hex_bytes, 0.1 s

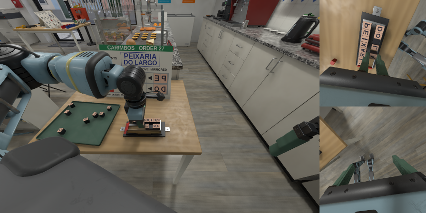R 309 231 72, 0 100 0, 91 0 -41, 110. L -79 375 271, 0 100 1, -1 1 -100, 19. Base. Camera 447, 0 71 70, 100 0 0

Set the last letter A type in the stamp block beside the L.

800800800800800800000800800800800800800E18800800800
